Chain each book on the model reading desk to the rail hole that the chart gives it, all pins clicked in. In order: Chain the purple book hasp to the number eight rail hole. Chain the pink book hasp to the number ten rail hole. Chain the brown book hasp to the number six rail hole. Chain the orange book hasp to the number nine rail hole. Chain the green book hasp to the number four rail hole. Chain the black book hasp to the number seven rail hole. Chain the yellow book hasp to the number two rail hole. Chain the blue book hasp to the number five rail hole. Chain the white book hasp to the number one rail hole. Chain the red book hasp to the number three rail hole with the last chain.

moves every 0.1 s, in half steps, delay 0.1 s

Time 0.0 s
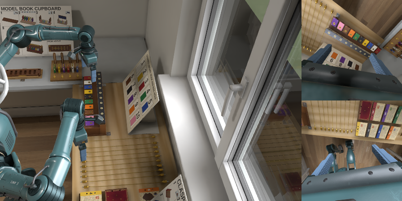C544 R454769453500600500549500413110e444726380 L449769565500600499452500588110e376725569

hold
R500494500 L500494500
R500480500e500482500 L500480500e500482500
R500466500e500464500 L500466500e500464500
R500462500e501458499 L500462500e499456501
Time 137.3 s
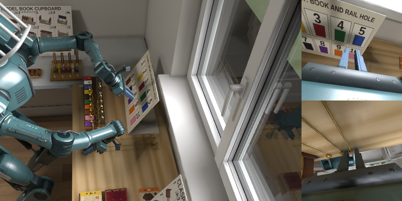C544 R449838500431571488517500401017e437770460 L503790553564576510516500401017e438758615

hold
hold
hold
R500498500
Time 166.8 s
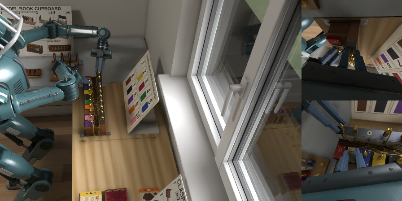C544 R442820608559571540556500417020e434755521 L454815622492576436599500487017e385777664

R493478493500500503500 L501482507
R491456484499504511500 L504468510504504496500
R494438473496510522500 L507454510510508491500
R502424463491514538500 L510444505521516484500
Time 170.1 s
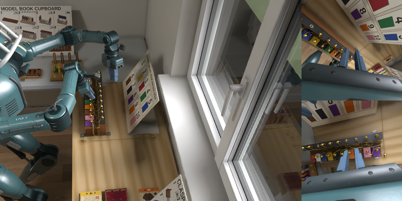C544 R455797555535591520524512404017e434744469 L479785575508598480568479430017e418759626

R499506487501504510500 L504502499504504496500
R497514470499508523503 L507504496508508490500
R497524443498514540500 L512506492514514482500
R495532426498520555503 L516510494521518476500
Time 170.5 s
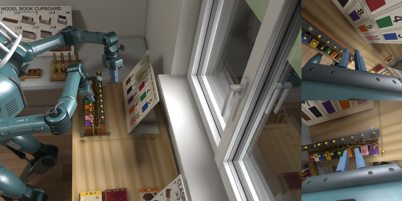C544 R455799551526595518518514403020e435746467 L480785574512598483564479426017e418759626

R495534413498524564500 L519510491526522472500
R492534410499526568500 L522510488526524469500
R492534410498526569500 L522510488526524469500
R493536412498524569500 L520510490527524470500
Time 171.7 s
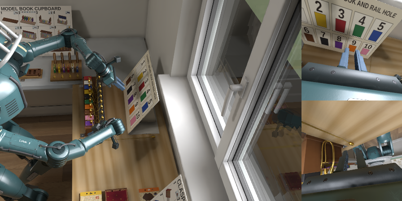C544 R451831516434571525465500406022e433778453 L491791568563577510516500401017e418762625

L500500500500500500500
hold
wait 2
R501500501
hold
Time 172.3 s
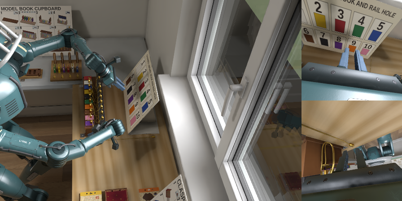C544 R451831516434571525465500406022e433779453 L491791568563577510516500401017e418762625

R500500503
hold
hold
hold
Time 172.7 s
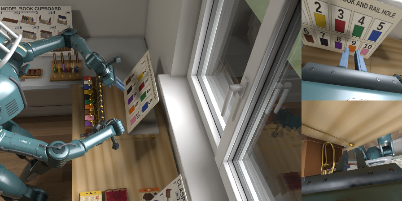C544 R452831516434571525465500406022e433779453 L491791568563577510516500401017e418762625

R496504501
R491510502
R486518505
R480522507499502501500
R478524509
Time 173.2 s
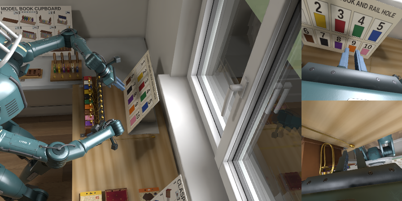C544 R450833517434571525465500406022e432780453 L491791568563577510516500401017e418762625

R478524509
R484520506501500501500
R490512504
R494506503
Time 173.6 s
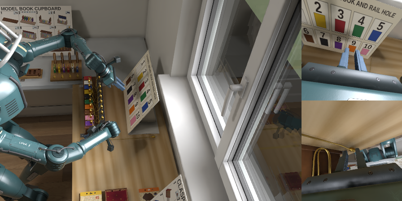C544 R446838519434571525464500407022e431783452 L491791568563577510516500401017e418762625

R497502500500500500478
hold
hold
hold
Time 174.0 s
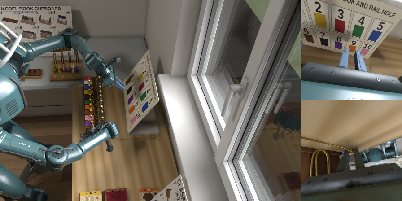C544 R445839519434570526464500407012e431784452 L491791568563577510516500401017e418762625

hold
R500494500
R500488497500498497500
R498480483501492489500
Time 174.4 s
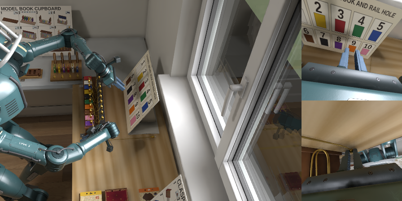C544 R445838519434570525464500407010e431784451 L491791568563577510516500401017e418762625

R496474466503484479500 L500502497
R494472446503472468500 L502510485501496499500
R494474430505462458500 L505522466502492496500
R493474420507458454500e485452411 L506540435502488493500
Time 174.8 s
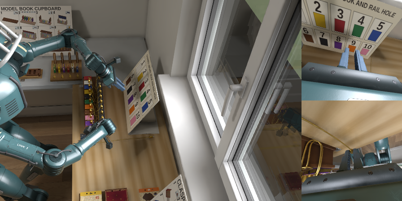C544 R444833512442579519476506403010e431779442 L491792567563576511517500401017e419762624

R494474419505458452500 L510556410503482492500
R494474419505458452500 L511568393503478492500
R496474420505458452500 L513570389503478492500
R496472423507458451500 L512570387503478489500
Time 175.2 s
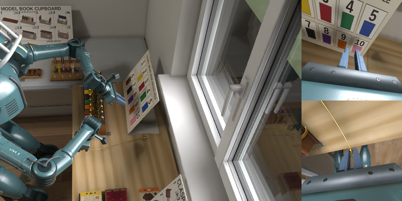C544 R443828495469595509510513401010e426769423 L494802550566573520529501404017e429768608

R496470423506458449500 L512570387503478489500
R495470426505458452500 L510572394503478489500
R496472433504462456500 L509570408503480492500
R497478449503472468500 L506568432502482493500
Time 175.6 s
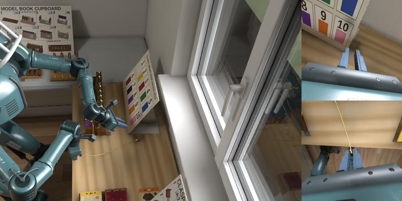C544 R442822479502600510544508410010e413764404 L496818527566567533544501410017e436776579

R498484467503482479500 L504564456502486493500
R499494484502490490500 L504550478500490494500
L502532490500494497500
L500516497
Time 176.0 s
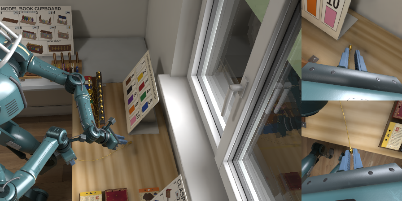C544 R441818471518597513558500418010e402762395 L497830516565563542554500416017e433783561

R500500503 L500506500
hold
hold
hold
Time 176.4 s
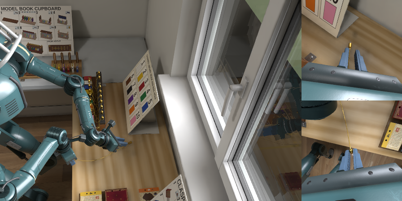C544 R441818472518598513558501419010e403762395 L497832516565563543555500416017e432784560

L500500500
L501502501500498500500
L505504506500496500500
L509510510500492500500
L515514516500490500500
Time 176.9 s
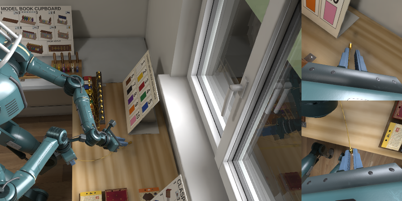C544 R441818472518598513558501418010e403762395 L498833517564563544556500417017e432784559

L519518518500490500500
L522522518500494500500
L519520515500496500500
L512516511
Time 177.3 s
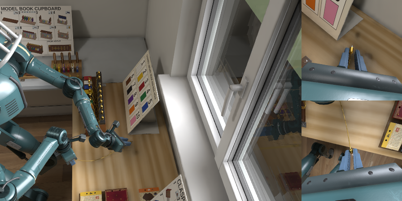C544 R441818472518598513558501418010e403762395 L502837520561563548561500421017e431785557

L505508506
hold
L501500501500500500483
hold
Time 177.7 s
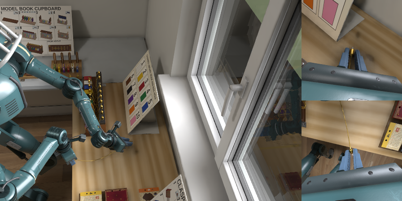C544 R441818472518598513558501418010e403762395 L503839521561563548562500421017e431786556

hold
hold
L499496499
L496488498499500501500
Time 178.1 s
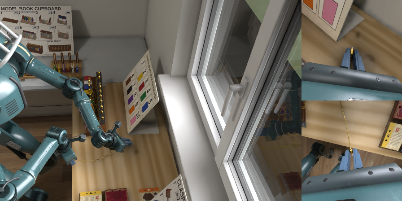C544 R441818472518598513558501418010e403762395 L503839521561563548562500421010e431786556

R501494499499502499500 L490468501494498505500e512480519
R504486502500504497500 L481444503487494512500e518466535
R508472503503506495500 L471418510475490520500
R512458505503510492500 L461396516466486528500
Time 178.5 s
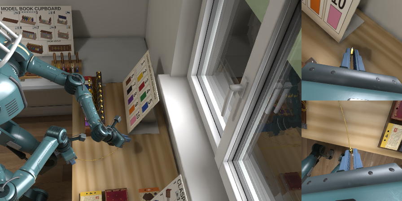C544 R442816472519597513556500417010e403762395 L500830522556570545564498423010e433782560

R517446507505514490500 L456382520458484535500
R518442508505516490500 L455380522456484537500
R521440508505516488500 L452390522454484539500e511444557
R521436508505516488500 L448404523453482540500e506440564
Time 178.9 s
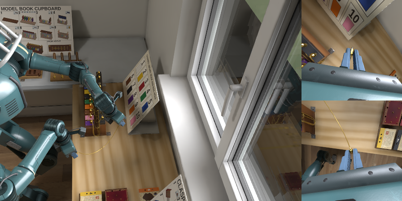C544 R446805473528595514547499412010e403758396 L491806525533591525573492432010e436773573

R522434507505516488500 L442420522450480543500e499446574
R522434507505518488500 L438436521448482544500e493460576
R521436508505518488500e508470509 L438444521448482544500e483470580
R519438507506516489500e508468509 L441446518450482543500e483478580
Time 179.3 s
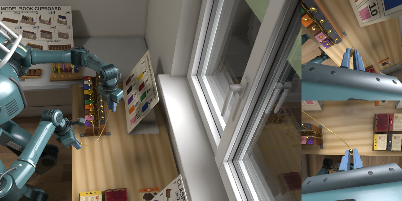C544 R450791475538591513536499407010e405754397 L479790530503600492584493445010e436763588

R515448505505512490500 L450454516457484536500e483492561
R511464503503508492500 L464466511470488527500e487506539
R507478502502506496500 L480482505482494516500e490512522
L493492501491498508500
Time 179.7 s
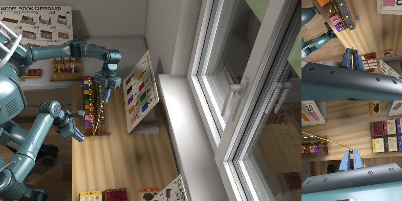C544 R453781476545588513528499404010e406748399 L470781533484592466590499456010e433761601

hold
hold
hold
hold
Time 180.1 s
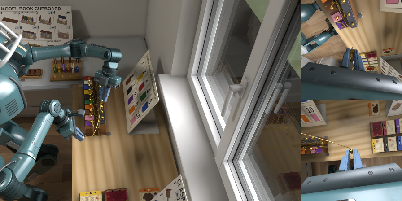C544 R453781476545588512527500404010e407748399 L469781533482591463590500456010e432761602

hold
hold
hold
hold
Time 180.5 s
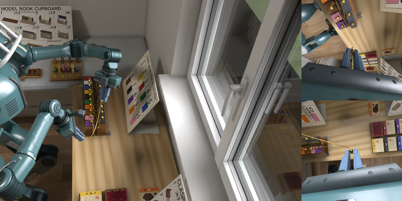C544 R453781476545588512527500404010e407748399 L469781533482591463590500456010e432761602

hold
hold
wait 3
B500502503
B500508513
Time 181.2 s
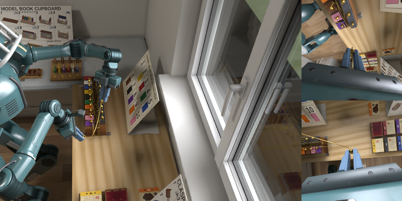C544 R453781476545588512527500404010e407748399 L469781533482591463590500456010e432761602

R501500501 B499515527
B499523540
B498528550
B498532555
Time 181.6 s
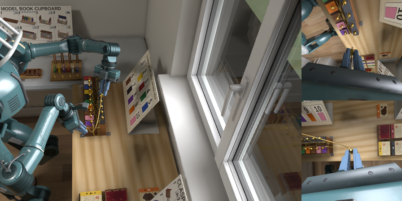C544 R456781489544588516534500406010e415748409 L468781547485591462593500462010e426761614

L499500501 B498532557
B498531554
B498527548
B498521537
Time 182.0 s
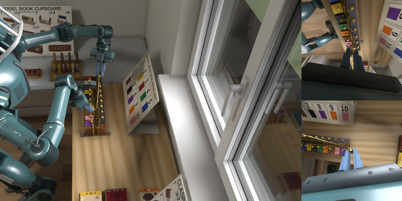C544 R458781521541588522549499413010e430748435 L460781580491591460598500478010e408761639

B499513525
B500505511
hold
hold
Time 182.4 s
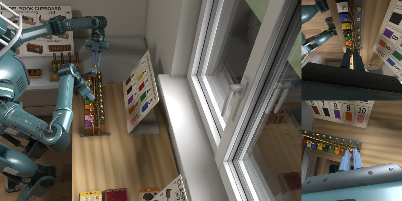C544 R457781536539588526556499417010e436748449 L454781595494591459599500486010e398761650

hold
hold
hold
hold
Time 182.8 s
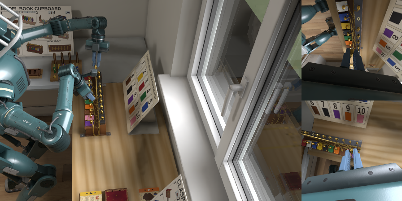C544 R457781535539588526556500417010e436748448 L455781594494591460599500486010e398761649

hold
hold
hold
hold
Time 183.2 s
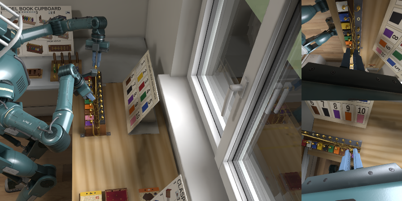C544 R457781535539588526556500417010e436748448 L455781595494591460599500486010e398761649

hold
hold
hold
hold
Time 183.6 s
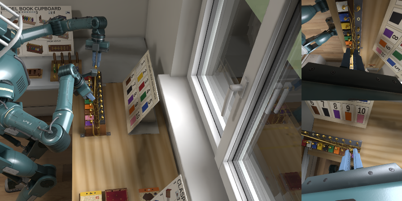C544 R457781535539588526556500417010e436748448 L454781595494591460599500486010e398761649

R500514506501500499500 L500516506493502501500
R499532517503500497500 L499534511486506502500
R498558531503500495500 L502560520476510506500
R498574542505500493500 L501574526468514507500
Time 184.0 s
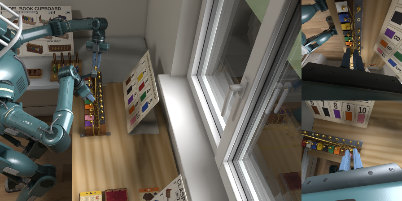C544 R457784537540588527556500417010e437749449 L454784596493589455599500484010e397765650

R494576562506498492500 L503570527473512506500
R487564581506498492500 L503550521481508503500
R482542602508500490500 L502528511490506501500
R478524619508500490500 L501514507
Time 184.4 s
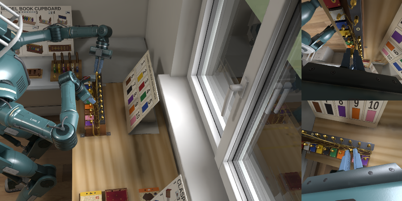C544 R456799549544585530556500417010e443756459 L455798601485579440597500476010e394775652

R475516628506500489500 L503506506500500500500
R473512632506500489500 L503506506
R474512633509500489500 L504506504
R474512633509500489500 L504506504
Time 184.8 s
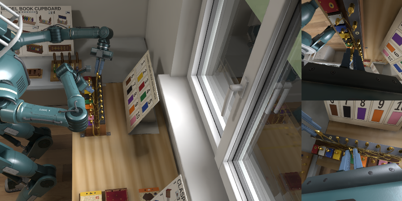C544 R451803576550579534556499417010e449760487 L455800602484578439597500475010e393776651

R475514628508500490500 L503506506
R475516622506500492500 L503508506
R477522606 L504514504
R480530588503500497500 L505522503
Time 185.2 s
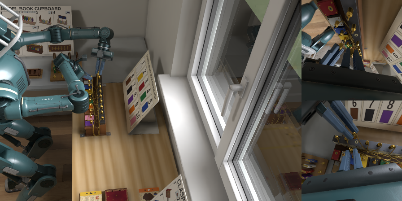C544 R445806603556574537556500417010e445762514 L456802603484578439597500475010e394776651

R484532560 L507530502
R488532538501498499500 L507532502
R492524518 L506526500
R494516508 L503518500
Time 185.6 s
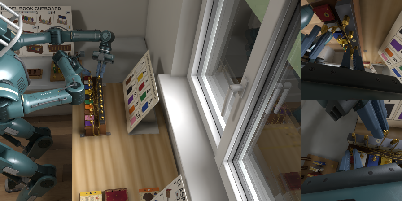C544 R442813617557573539556500417010e439766527 L457807604484578439597500475010e394778650

hold
hold
R499500499
hold
